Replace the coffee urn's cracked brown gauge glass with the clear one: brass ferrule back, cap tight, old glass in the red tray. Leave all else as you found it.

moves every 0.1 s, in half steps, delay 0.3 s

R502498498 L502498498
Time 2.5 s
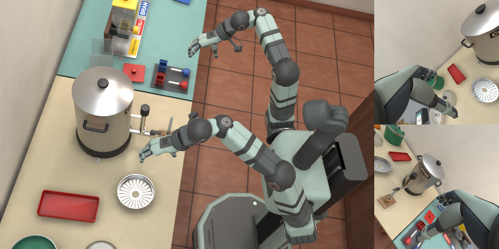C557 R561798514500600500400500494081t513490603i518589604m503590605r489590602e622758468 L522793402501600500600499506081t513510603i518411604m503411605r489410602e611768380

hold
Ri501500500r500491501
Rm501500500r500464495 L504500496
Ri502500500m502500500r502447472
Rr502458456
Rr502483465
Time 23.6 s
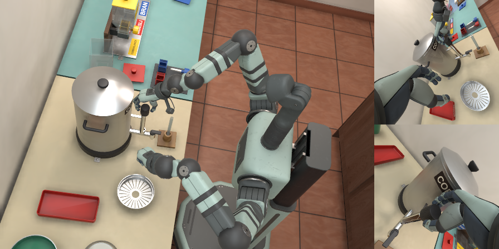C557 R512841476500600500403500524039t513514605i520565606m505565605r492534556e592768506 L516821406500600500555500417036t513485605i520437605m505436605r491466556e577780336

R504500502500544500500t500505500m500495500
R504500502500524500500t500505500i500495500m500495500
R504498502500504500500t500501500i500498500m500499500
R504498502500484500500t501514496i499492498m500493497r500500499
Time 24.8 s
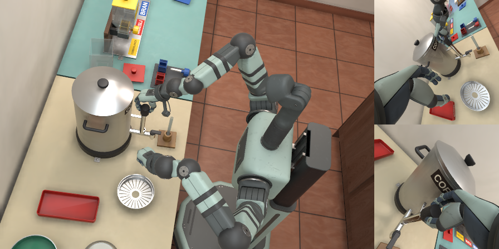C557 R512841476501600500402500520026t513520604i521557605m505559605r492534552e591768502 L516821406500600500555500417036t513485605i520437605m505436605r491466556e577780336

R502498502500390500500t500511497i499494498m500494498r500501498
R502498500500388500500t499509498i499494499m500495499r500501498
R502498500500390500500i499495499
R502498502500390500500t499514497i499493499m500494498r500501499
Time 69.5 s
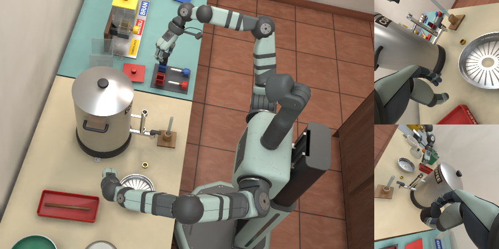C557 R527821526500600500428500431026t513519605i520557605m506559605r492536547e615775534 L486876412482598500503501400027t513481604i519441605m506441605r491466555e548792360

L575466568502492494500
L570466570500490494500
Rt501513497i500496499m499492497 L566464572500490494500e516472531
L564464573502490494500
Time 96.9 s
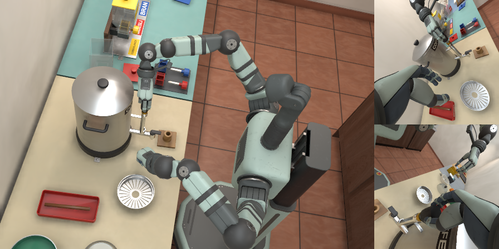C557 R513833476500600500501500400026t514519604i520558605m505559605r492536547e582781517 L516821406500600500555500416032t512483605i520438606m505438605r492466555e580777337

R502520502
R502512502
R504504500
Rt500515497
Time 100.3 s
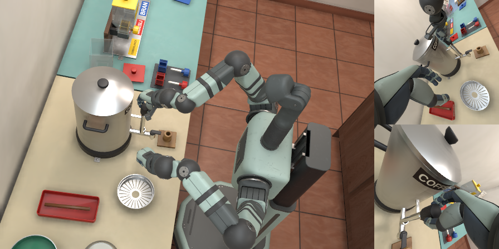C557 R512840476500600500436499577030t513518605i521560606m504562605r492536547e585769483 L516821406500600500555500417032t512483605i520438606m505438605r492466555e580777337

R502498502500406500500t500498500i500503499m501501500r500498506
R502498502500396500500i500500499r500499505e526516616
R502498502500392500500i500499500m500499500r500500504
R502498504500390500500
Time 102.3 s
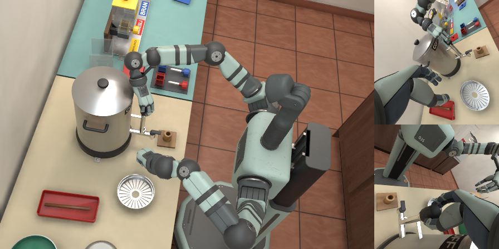C557 R512840476500600500549500413030t513517605i520559605m505559606r492534555e570790509 L516821406500600500555500417032t512483605i520438606m505438605r492466555e580777337

R504498500500592500500t503529490m499486495
R504498498500604500500t502520494i499491498m499489496r500500498e564470547
R504498498500608500500m500490497r500500498
R502498500502610500500t503518495i499493498m500491497r500500498
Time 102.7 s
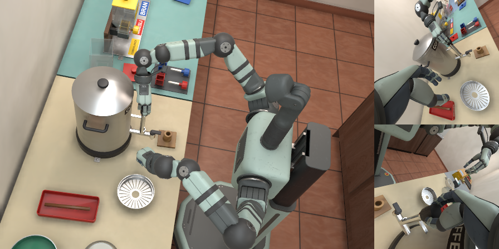C557 R512840476501600500504500400026t512520604i520559605m506559605r492534553e578784516 L516821406500600500555500417032t512483605i520438606m505438605r492466555e580777337

R502498498500610500500t503516496i499493499r500500498
R502498498500610500500t503513497i499494499m500492498r500500498
R502498498500610500500t502512497m500493498r500501498e505464446
R502498498500610500500i499494499
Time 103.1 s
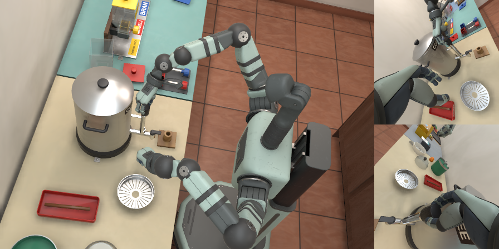C557 R512840476501600500429501429026t512520604i520559605m505559605r492534550e591777523 L516821406501600500555500417032t512483605i520438606m505438605r492466555e580777337

R502498498500610500500t502513497m500492497r500501499
R502498498502608498500t502516496i499492498m500490497
R502498498500600498500r500501499
R502500498500586500500t501513497i499494499m500493498
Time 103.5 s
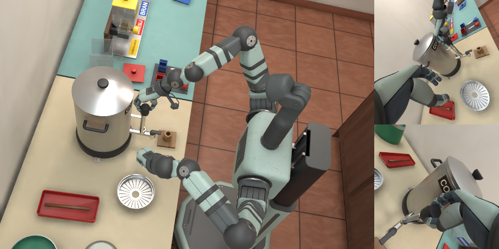C557 R512840476500600499400500504027t513520604i520560605m505559606r492535548e594770513 L516821406500600500555500417032t512483605i520438606m505438605r492466555e580777337

R504500498500566500500t500504499i499498500m500498499
R504498498500544500500t501500500i500501500m500501500r500499501
R504500498500522500500t500499500i500501500
R504500500t501499500m500500499
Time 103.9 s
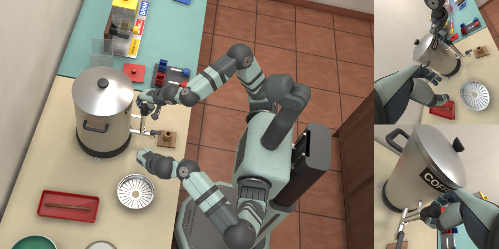C557 R512840476500600500426500567027t513520604i520560605m505559606r492536547e587768490 L516821406501600500555500417032t512483605i520438606m505438605r492466555e580777337

R504500502498486500500t501499500i500501500m500500499
R504500502500466500500t500497500i500503500m500502500
R502498502500444500500t500495500i499504500m500504500r500500502
R502498502500424500500t500496500i499502500r500499504e524494585
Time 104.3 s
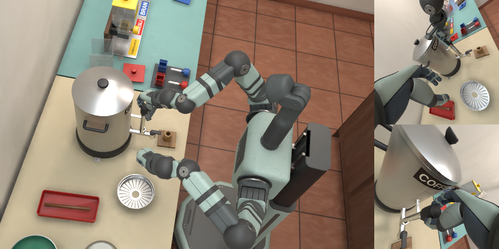C557 R512840476500600500436499577031t513518604i521562606m505562605r492535548e585769483 L516821406500600500555500417032t512483605i520438606m505438605r492466555e580777337

R502498502500408500500t500498500m500501500r500499505
R504498502498396500500r500499505
R504498502498390500500
R502500504500390500500
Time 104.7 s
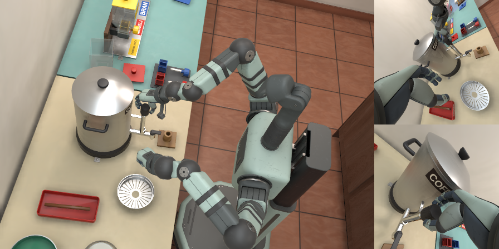C557 R512840476500600501408500539038t513514604i520565606m505565605r492534551e590767496 L516821406500600500555500417032t512483605i520438606m505438605r492466555e580777337

R500500502500390502500r500500501
R500498500500390502500
R502498502500390502500
R502500502500390500500
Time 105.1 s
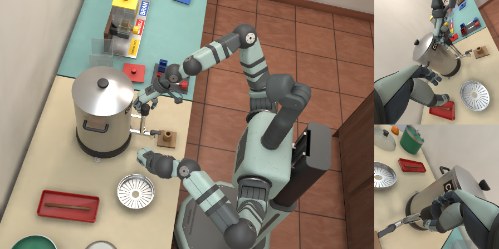C557 R512840476501600500409501459038t513514604i520565606m505565605r492534555e594772518 L516821406500600500555500417032t512483605i520438606m505438605r492466555e580777337

R502500500500390500500
R504500500500390502500
R504500500500400502500
R504500500500414500500t500502500i500498500m500498500
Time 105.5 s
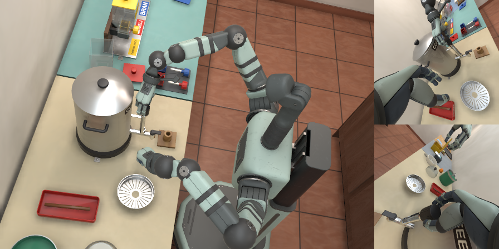C557 R512840476500600500469500405038t513514604i520565606m505565605r492534555e587779522 L516821406500600500555500417032t512483605i520438606m505438605r492466555e580777337

R504498498500436500500t500505500i500494500m500495500
R506500500502458500500m500495500
R506500500502478500500t500504500i500495500m500495500
Rt500506499i500496499m500497499
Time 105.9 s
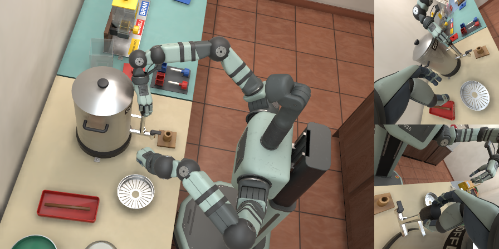C557 R512840476500600500538500407036t513515604i520564606m505564605r492534555e574787513 L516821406500600500555500417032t512483605i520438606m505438605r492466555e580777337

Rt501518495i499491497m500493497r500500498
Rt502530490i499486496m500488495
R504498502500504498500t503530489i498486496m500487495r500500497
R504498500500516500500t502531489i498484496m500486495
R504498500500532500500t502529489i498485495r500500498
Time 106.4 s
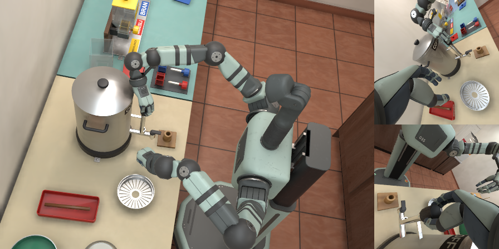C557 R512840476500600500551501414028t513518604i520558605m505559605r492534555e570789509 L516821406500600500555500417032t512483605i520438606m505438605r492466555e580777337

R504498500500556500500t502527491i498486496m500487496r500500498
R502498500498576500500t503522493i499489497m499490497r500500498
R502498500498592500500t503518495i499492498m499492497r500500498e557472551
R502498500500604500500t503513497i499494499m500494498r500500498
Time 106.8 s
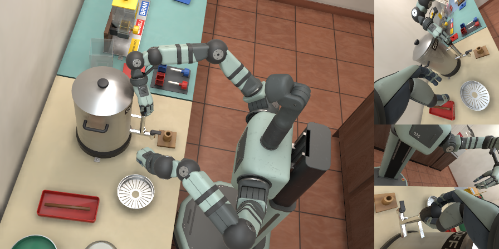C557 R512840476500600501540500408026t512520604i520557605m505559605r492534552e572788511 L516821406500600500555500417032t512483605i520438606m505438605r492466555e580777337

R502498500502608500500t503510498i499496499m500495499r500501498
R502498500500610500500t503508499m500496499e549476521
R502498500500610500500
R502498500500610500500t503512497i499494498m500493498r500501499
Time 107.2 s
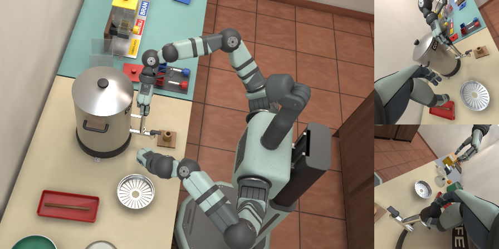C557 R512840476501600500474500403027t512519604i520558605m505559605r492534549e585781521 L516821406500600500555500417032t512483605i520438606m505438605r492466555e580777337

R502498498500610500500t503514496i499492498m500492497
R502498498502610500500t502515496i499491498m500491497
R502498498502610500500t502518495i498489497m500489496r499501499
R502498498500608500500t502521494i498487497m499488496
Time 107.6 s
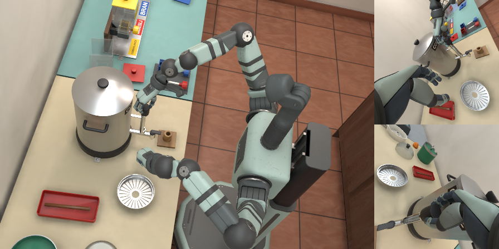C557 R512840476501600500411501454027t513520605i520559605m505560605r492535548e594774521 L516821406501600500555500417032t512483605i520438606m505438605r492466555e580777337

R502498498500600500500
R504498498500586500500t502516496i499491498m500491497e459512404
R504498498500566500500t500505499i499497499m501497499
R504500500500544500500t500499500i500501500m501500500
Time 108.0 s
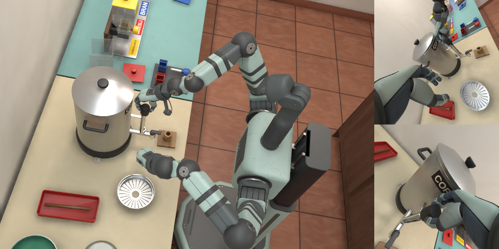C557 R512840476500600500406500534026t513520604i520559605m505560605r491536547e591767501 L516821406501600500555500417032t512483605i520438606m505438605r492466555e580777337

R504500500500522500500m500501500
Rt501499500i500501500
R504500500500486500500i500501500m500501500
R504498500500466500500t500497500i500503500m500502500
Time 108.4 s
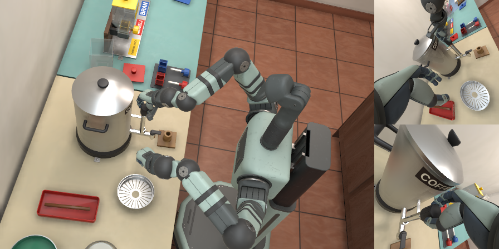C557 R512840476500600500435500576029t513519604i520560606m506561605r491536547e585770485 L516821406501600500555500417032t512483605i520438606m505438605r492466555e580777337

R504498502500444500500t500496500i500504500m500504500
R502498502500424500500m500503499
R502498502500408500500t500498500m500501500r500499502
R502498504498396500500i499500500m500499500r501499504
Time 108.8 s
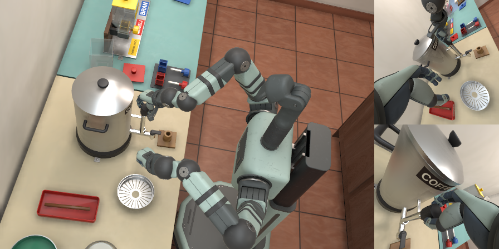C557 R512840476500600500428500569032t514518604i521562606m506563606r491536547e586769487 L516821406500600500555500417032t512483605i520438606m505438605r492466555e580777337

R502500504498390500500t499499500r501499504
R502500504500390500500r500499505
R502500502500390502500r500499504e494546572
R502498500500390502500r500499504
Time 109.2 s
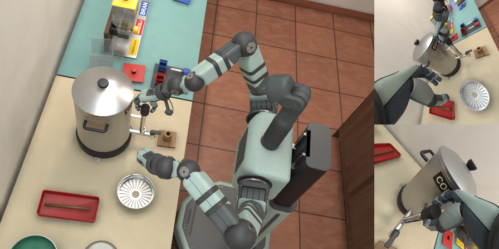C557 R512840475501600500400501510038t513515604i520565606m506565605r491535548e593768508 L516821406500600500555500417032t512483605i520438606m505438605r492466555e580777337

R502498502500388502500
R502498500500390500500
R502500500500390500500
R502500500500390500500
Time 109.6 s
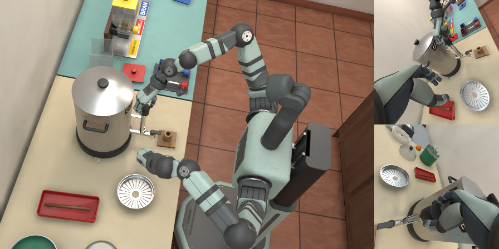C557 R512840476500600500426500433038t513514604i520565606m506565605r492534554e592777523 L516821406500600500555500417032t512483605i520438606m505438605r492466555e580777337

R504500500500400500500
R504500498500416500500t500502500i500497500m500498500
R506500500500436500500t500505500i500494500m500495500
R506500500500456500500i500494500m500495500
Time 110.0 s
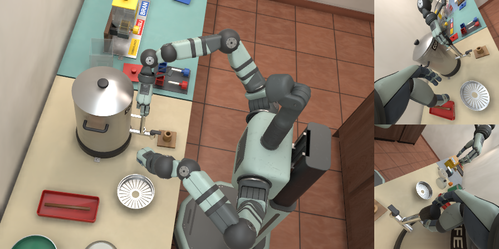C557 R512840476500600500500500400038t513514604i520565606m506565605r492534555e580783518 L516821406500600500555500417032t512483605i520438606m505438605r492466555e580777337

R504498500500478500500t500505500i500495500m500495500
R504498502500496500500t500506499i500496499m500497499
R504500502500514500500t501520495i499490497m499491497r500500498
R504500502500534500500t503531488i498484495m499486494
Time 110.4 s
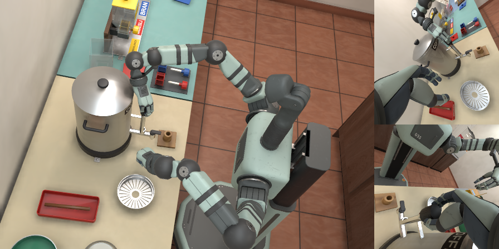C557 R512840476500600500548500412031t513517605i520560606m506561605r492534555e571789509 L516821406500600500555500417032t512483605i520438606m505438605r492466555e580777337

R502498500500556500500r500500497
R502498500500576500500t503529489i498484495m500486494
R504496500500594500500t503526491i498485496m500487495r500500498
R504496498500604500500t502523492i498487496m500488496r500500498e563472551
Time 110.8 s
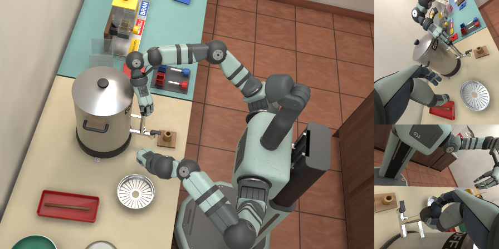C557 R512841476500600500540500408026t512520604i520558605m505559605r492534554e572788511 L516821406500600500555500417032t512483605i520438606m505438605r492466555e580777337

R502498500500610500500t503519494i498489497m500491497r500500498
R502498500500610500500t503514496i499492498m500493498r500500498
R502496500500610500500t503511498i499493499m500494499r500501498
R502496500500610500500t502509498i499494499m500495499r500501498
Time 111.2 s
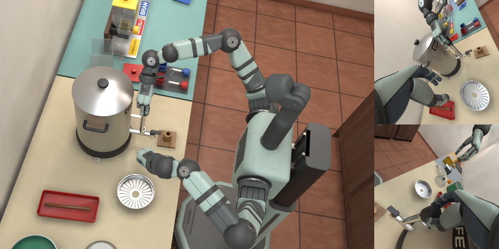C557 R512841476501600500474500403026t512520604i520558605m505559605r492534551e585781521 L516821406500600500555500417032t512483605i520438606m505438605r492466555e580777337

R502498498500610500500
R504498498500612500500m500494498r500501499
R504498498502612500500t502513498i499491498m500492498e475470399
R502498498502608500500t502515496i498490497m500491497r500501499
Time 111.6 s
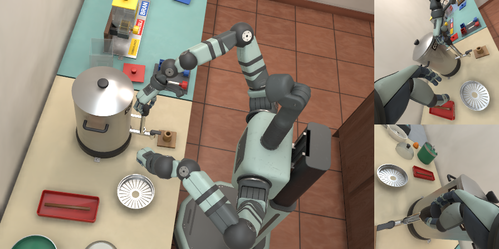C557 R512841476501600500411501454027t512519604i520559606m505560606r492535548e594774521 L516821406501600500555500417032t512483605i520438606m505438605r492466555e580777337

R502498498500600500500t502516496i498489497m500490497
R504498498500586500500t502512497i499492498m500493498
R504498498500566500500t501504499i500498499m500498499
R504500498500544498500t500499500i500501500m500501500r500500501
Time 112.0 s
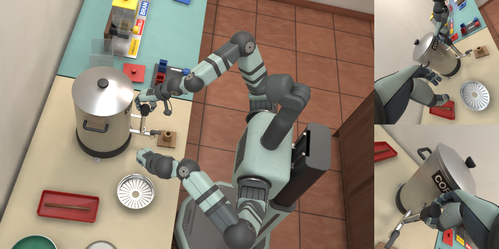C557 R512841476500600500406500534027t512520604i520559606m505559606r492536547e590768502 L516821406500600500555500417032t512483605i520438606m505438605r492466555e580777337

R506500498500522498500
R504498500t500499500i500501500m500501500
R504500500500486500500t500499500
R504500502498466500500t500497500i500502500m500502500
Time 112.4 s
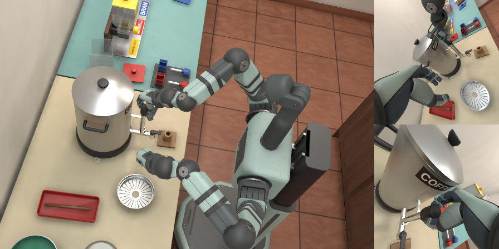C557 R512841476500600500434500576029t512519604i521560605m505561606r492536547e584770485 L516821406501600500555500417032t512483605i520438606m505438605r492466555e580777337

R504498502498444500500t500496500i499505500m500504499r500499502
R502498502500424500500m500504499r500499504
R502500502500408500500i499502500m500501500r500498505
R502498502500396500500m500499500r500499504
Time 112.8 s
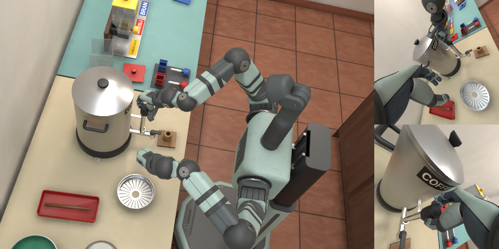C557 R512841476500600500428500569032t512517604i521562606m505563606r492536548e586769488 L516821406500600500555500417032t512483605i520438606m505438605r492466555e580777337

R502498502500392502500i500499500r500499503e520532611
R502500504500390502500r500500502
R502500504500390500500
R502498502500390500500r500500501
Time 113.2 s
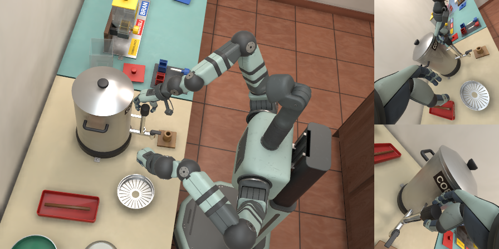C557 R512841475501600500400501509039t512514604i520566606m505566605r492534553e592768508 L516821406500600500555500417032t512483605i520438606m505438605r492466555e580777337

R502498500500388500500
R502500500500390502500
R502500500500390502500
R502500500500390500500
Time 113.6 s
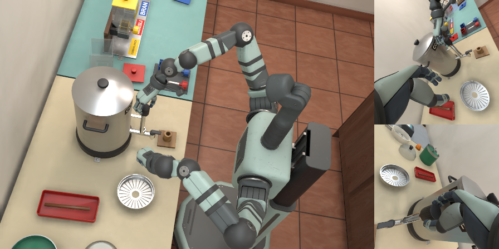C557 R512841476501600500426501433038t512514604i520565606m505565605r492534555e592777524 L516821406500600500555500417032t512483605i520438606m505438605r492466555e580777337

R504500498500400500500
R504500498500416500500t501502500i500497500m500498500
R506498500500436500500t501505500i500494500m500495500
R506500502500456500500i500494500m500495500
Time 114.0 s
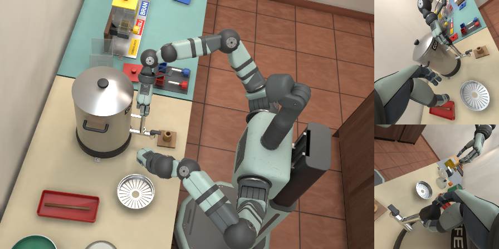C557 R512840476500600500500500400038t512514604i520565606m505565605r492534555e580783518 L516821406500600500555500417032t512483605i520438606m505438605r492466555e580777337

R504500502500478500500t500504500i500495500m500495500
R504498500i500497499m500499499
Rt501517496i499491498m500493498r500500498
Rt502530489i498485495m499487495
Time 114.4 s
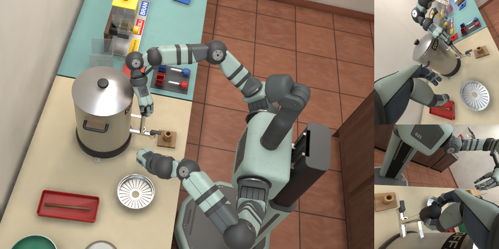C557 R512841476500600500548500412031t513517604i520560606m505561605r492534555e571789510 L516821406500600500555500417032t512483605i520438606m505438605r492466555e580777337

R502500500500502500500t503533487i498484495m499486495r500500497
R504498500500516500500i498483495m500485495
R504498500500534500500t502529489i498484495m500486495r500500498
R502498498500556500500t502525491i498486496m500487496r500500498
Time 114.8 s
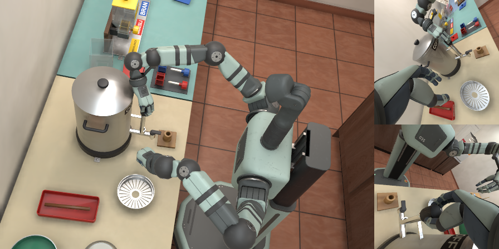C557 R512841476500600500551500414026t513520604i520558605m505559605r492534554e570789509 L516821406500600500555500417032t512483605i520438606m505438605r492466555e580777337

R502498500500574500500t502520494i498489497m500490497r500500498
R502498500500592500500t501515496i499492498m500493498r500500498
R502498500500604500500t501511498i499494499m500495499r500500498e561476551
R502498500500610500500t501509498i499495499m500496499r500501498
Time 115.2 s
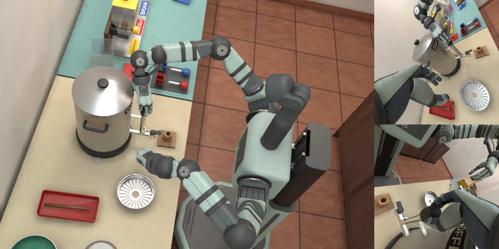C557 R512841476500600500521500402026t513520604i520558605m505559605r492534551e575786513 L516821406500600500555500417032t512483605i520438606m505438605r492466555e580777337

R502498500500610500500t501508499i499496499m500497499
R502498500500610500500t502509498i499495499m500495498r500501499
R502498500500610500500t503513497i499493498m499493498r500501499
R502498500500610500500t503515496i499491498m499491497
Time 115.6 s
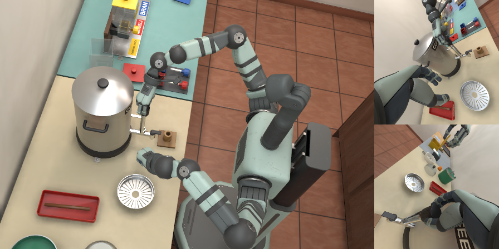C557 R512841476501600500446500416027t512519604i520558606m506560605r492534548e588780524 L516821406501600500555500417032t512483605i520438606m505438605r492466555e580777337

R502498500500610500500t503518495i499489497m499490496r500501499e488464421
R502498500502610500500t503519495i498488497m500489496
R502500500502608500500
R502498500500600500500
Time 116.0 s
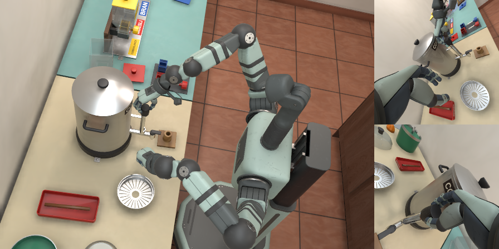C557 R512841476501600500401500483027t513520604i520559606m505560605r492535547e594773518 L516821406501600500555500417032t512483605i520438606m505438605r492466555e580777337

R504498500500588500500t501514497i499491498m500492498
R504500500500566500500t500505499i500497499m500497499
R504500500500544500500t500500499i500501500m499500500
R506500500500522500500t500499500m500501500
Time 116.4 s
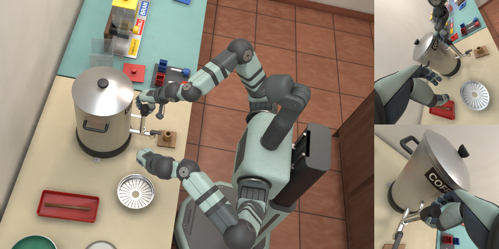C557 R512841476500600500418500557026t513520604i520559606m505560605r492536547e588768496 L516821406501600500555500417032t512483605i520438606m505438605r492466555e580777337

R504500500500504500500i500501500
R504500500500486498500t500499500m500500499
R504500502500468498500t500497500i500502500m500502500
R502498502500444500500t500496500i499504500m500504500
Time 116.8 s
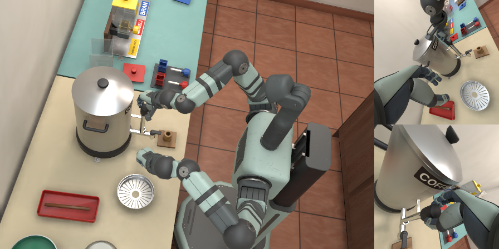C557 R512841476499600500437499578030t513519604i521561606m505562605r492536547e584770484 L516821406500600500555500417032t512483605i520438606m505438605r492466555e580777337

R502498502498424502500e525492589
R504498502498408500500m500501500r500499502
R502498502500396500500m500499500r500499504
R502498502500390502500r500499504
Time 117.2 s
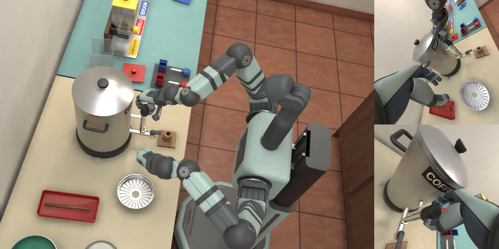C557 R512841476500600501416500554036t513516604i520564606m505565605r492536547e587768491 L516821406500600500555500417032t512483605i520438606m505438605r492466555e580777337

R502498502500390502500i500499500r500499505
R502500502500390500500r500499504e494546572
R502500502500390500500r500499504
R502500502500390500500
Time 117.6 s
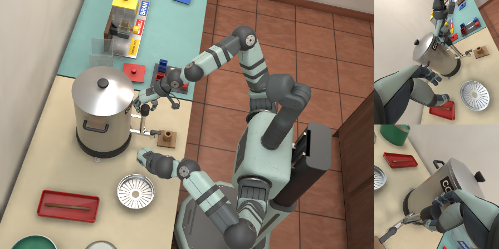C557 R512841476500600500402500479038t513515604i520565606m505565605r492535551e593771514 L516821406500600500555500417032t512483605i520438606m505438605r492466555e580777337

R502498502500390502500
R502500500500388502500
R502500498500390500500
R502500500500402500500
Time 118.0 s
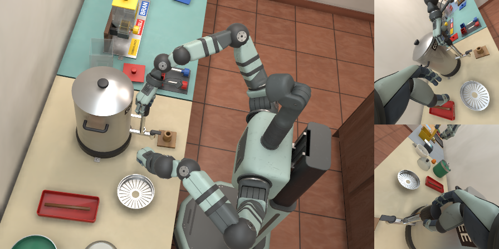C557 R512841476500600500450500414037t513515604i520564606m505565605r492534555e590779524 L516821406500600500555500417032t512483605i520438606m505438605r492466555e580777337

R504500500500414500500t500502500i500497499m500498500
R506500500500436500500t500505500i500494499m500495500
R506500500500458500500m500495500
R506498500500478500500t500504500i500496500m500495500
